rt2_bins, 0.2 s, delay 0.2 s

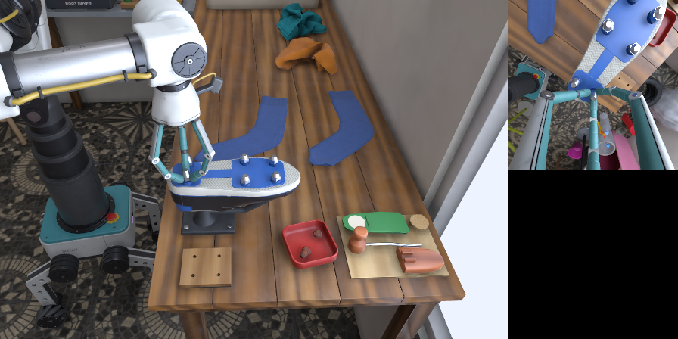R 373 -455 172, 0 0 -100, -7 -100 0, 12, tips 0 -12 198, 11 6 199, -10 7 199. Base. Camera 384 -1011 710, 16 70 -70, 98 -21 1

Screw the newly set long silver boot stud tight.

0 129 128 128 127 127 46 242 128 128 128 127 129 128 128 128 128 128 128 128
